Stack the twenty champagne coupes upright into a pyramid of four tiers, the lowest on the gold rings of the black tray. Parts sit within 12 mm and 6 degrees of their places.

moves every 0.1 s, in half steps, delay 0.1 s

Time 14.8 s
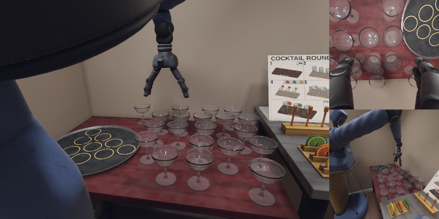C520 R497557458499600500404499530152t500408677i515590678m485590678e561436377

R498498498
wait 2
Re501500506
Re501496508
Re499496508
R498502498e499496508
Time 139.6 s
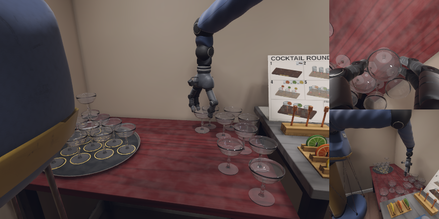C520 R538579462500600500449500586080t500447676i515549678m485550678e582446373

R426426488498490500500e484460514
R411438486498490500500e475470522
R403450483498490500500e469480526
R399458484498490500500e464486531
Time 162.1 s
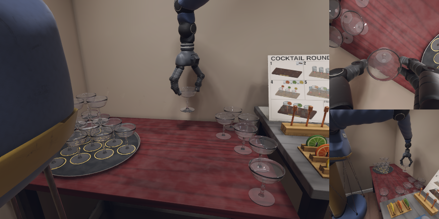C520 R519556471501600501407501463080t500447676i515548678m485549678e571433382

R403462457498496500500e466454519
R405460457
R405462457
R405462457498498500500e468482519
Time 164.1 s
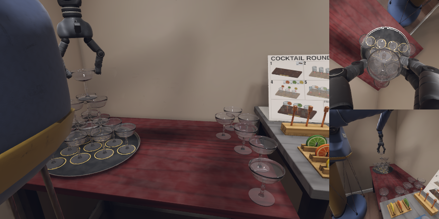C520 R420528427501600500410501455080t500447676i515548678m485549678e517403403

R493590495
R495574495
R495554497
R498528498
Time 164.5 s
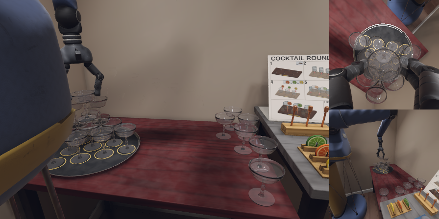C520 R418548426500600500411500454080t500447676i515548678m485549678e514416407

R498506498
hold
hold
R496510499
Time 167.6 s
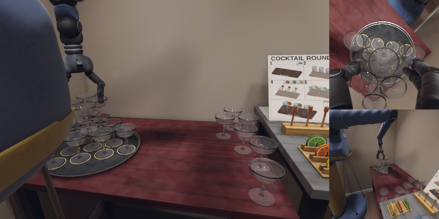C520 R418553425500600500412500452103t500436677i515562678m485562678e513421408

R558444512500476498500e549448475
R583470517500474500500e571470472
R596494521498476500500e579484471
R598508523500476500500
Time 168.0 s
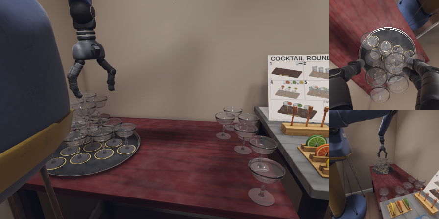C520 R432543428500600500422500437103t500436677i515562678m485562678e524410403

R594516521500476498500
R596520519500476498500
R594522519500476500500e563508473
R596520521500476500500e561506471
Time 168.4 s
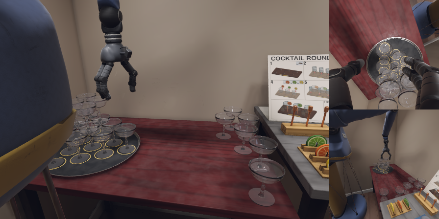C520 R454548433500600500435500424103t500436677i515562678m485562678e540410397

R596520521500476498500e557504472
R596520521502476498500e556506470
R596520521502474500500e556508468
R597520519500474500500e552508469
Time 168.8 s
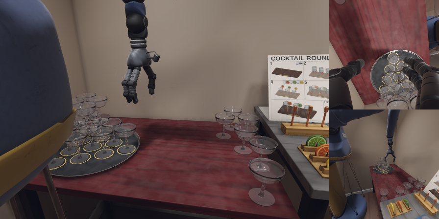C520 R476553438500600500451500413103t500436677i515562678m485562678e553410390

R596520519500476500500e547508471
R594520521502476498500e554528470
R594520521502476498500e562544467
R596522519500476500500e554540468
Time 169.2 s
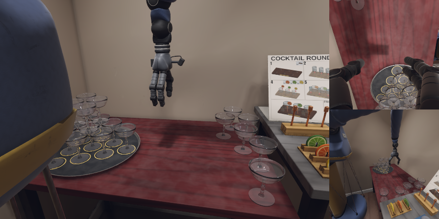C520 R497558443500600500468500405103t500436677i515562678m485562678e565413383

R596520519500476500500e554546466
R594520519502476498500e548544469
R594520521502476498500e539530472
R594520521502476500500e537536473
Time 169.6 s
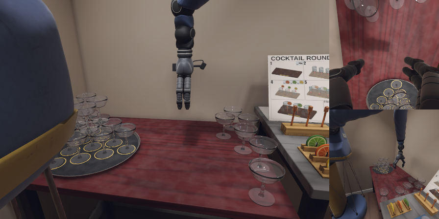C520 R519563448500600500486500401103t500436677i515562678m485562678e577422375

R596520521500476500500e533538475
R596520519500476498500
R594520521502476498500e522530483
R592522522502474498500e527542478
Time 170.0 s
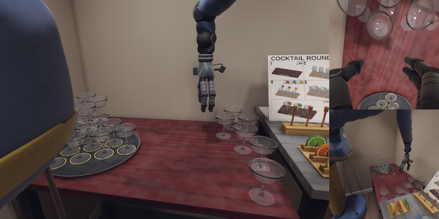C520 R541568453500600499505499400103t500436677i515562678m485562678e584427369

R591526518502474500500e516536488
R583526517502478500500
R562526514502482498500
R542526508502488498500e502532502
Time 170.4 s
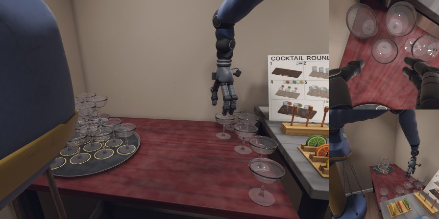C520 R560575457499600500523500403103t500436677i515562678m485562678e588433366

R519514503e500528502
Re498514502
hold
R498494498
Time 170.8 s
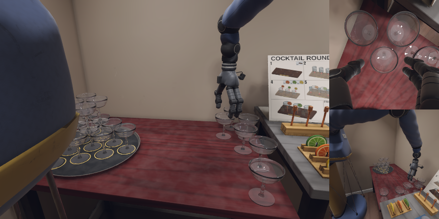C520 R564578458500600500527500404103t500436677i515562678m485562678e589437366

R498502498t500508500i500495500m500496500
R496518499i500494500m500495500
R496536499
R496540499t500501500i500494500m500495500
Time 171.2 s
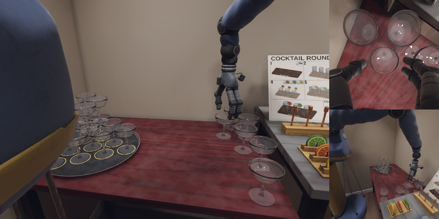C520 R564581458500600500527500404093t500443677i515558678m485559678e588438366

R498530498i500494500m500495500
R497514496m500495500
R497502496t500502500i500495500m500495500
R496496499500498500500t500503500i500495500m500495500
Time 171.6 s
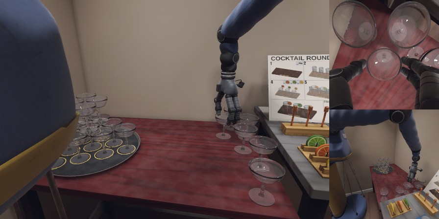C520 R564587458500600500527500404088t500443677i515552678m485554678e587442367

Rt500505500i500495500m500495500
Rt500505500i500500501m500495500
Rt500499500i500501500m500495500
Rt500501500i500498500m500499500
Rt500505500i500494500m500496500
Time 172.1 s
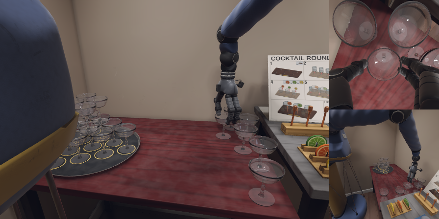C520 R564587458500600500528500404083t500445677i515551678m485549678e587442368

Rt500511499i500492499m500494499
R498492498t500512499i500492499m500492499
R498474498i500491499m500492499
R496452499m500492499
R487432496500504500500
R473420492500506498500
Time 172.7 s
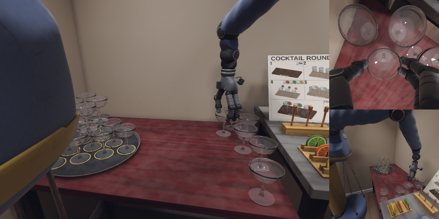C520 R564583458500600500528500404080t500447676i515549678m485549678e588439366

R448422489500506498500
R425434484500506500500
R410452480498506500500e486478514
R404462481498506500500e481484521
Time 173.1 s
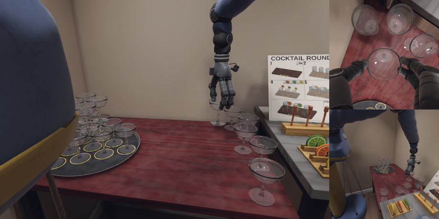C520 R553567456501600501523501403080t500447676i515549678m485548678e589432364

R400472479498506500500e479494523
R398478478498508500500e475498526
R398478478500508500500e472496528
R400478479500506502500e472498528
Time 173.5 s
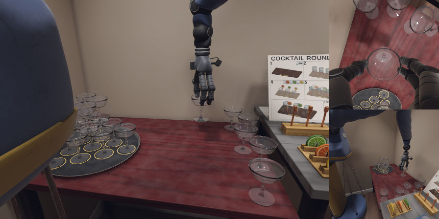C520 R532561452501600500518500402080t500447676i515549678m485548678e585428369

R398480480498506502500e466498533
R398480478498506500500
R398480478500506500500
R398478478500506500500
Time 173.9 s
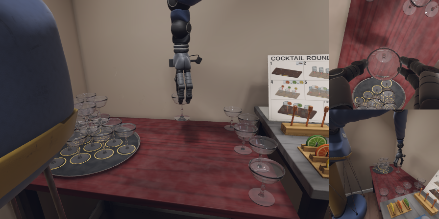C520 R511557447501600500513500401080t500447676i515549678m485548678e578426375

R398480478498506502500
R398480480498506502500e453496537
R400480479500506500500
R398478480500506500500
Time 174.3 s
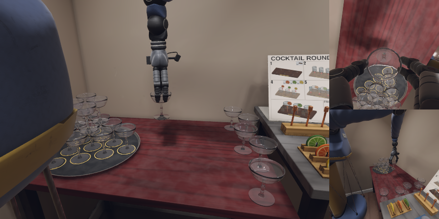C520 R489554443500600500508500400080t500447676i515549678m485548678e568426383

R398480478500506500500
R400480477500508500500e439500539
R398482478500508500500e429474538
R400484479500506500500e422460535
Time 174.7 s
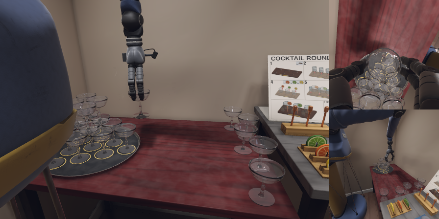C520 R467550439501600500502500400080t500447676i515549678m485548678e555425392

R402490479500506500500e428478532
R410498480500506502500e437502529
R431514485498504502500e453522525
R454522490
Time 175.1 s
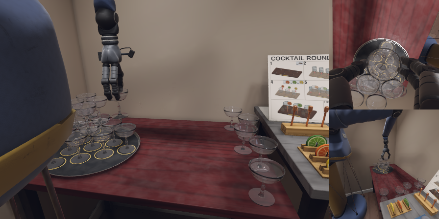C520 R446548435501600500497500400080t500447676i515549678m485548678e538419400

R477516493500502500500
hold
hold
R498496498
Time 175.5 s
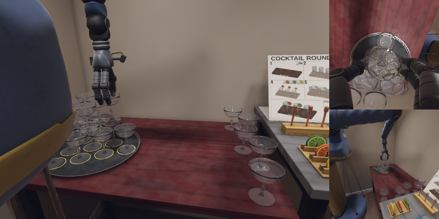C520 R440552433501600500496500400080t500447676i515549678m485548678e533423402

R498500500
R496512501
R494524499
R496528499
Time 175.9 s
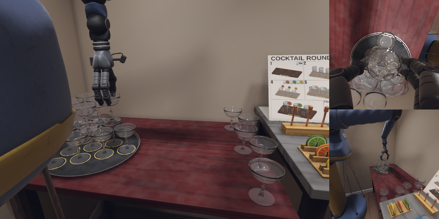C520 R440553434500600500496500400080t500447676i515549678m485548678e533424403

R498524500
R498516498
R497508496
R498502498
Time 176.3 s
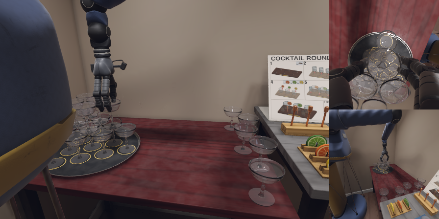C520 R439559434500600500496500400080t500447676i515549678m485548678e532428404

hold
hold
R498498498
hold
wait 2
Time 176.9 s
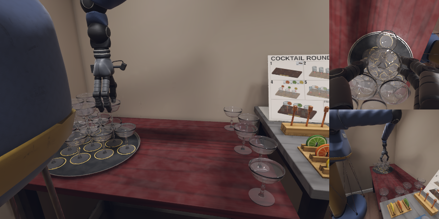C520 R439559434500600500496500400081t500446676i515550678m485549678e532428404

Rt500507500i500495500m500495500
Rt500501500i500499500m500499500
Rt500499500i500501500m500501500
Rt500497500i500503500m500503500
Rt500497500i500504500m500504500
Rt500494500i500507500m500508500
Rt500491500i500511500m500512500
Rt500493500i500509500
Rm500506500
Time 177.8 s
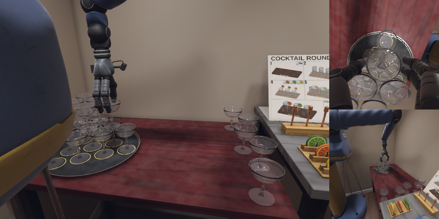C520 R439559434500600500496500400098t500438677i515559678m485559678e532428404

Rt500499500
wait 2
R498490498
R498470498
R502448498500502500500
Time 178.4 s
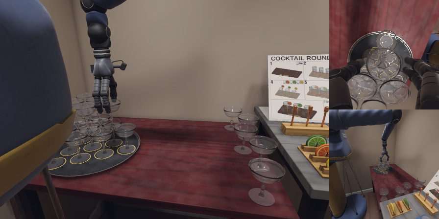C520 R439559434500600500496500400104t500436677i515562678m485562678e532428404

R510430497500510500500
R530430496500518500500
R562452495500522500500e564472467
R588478494500522500500
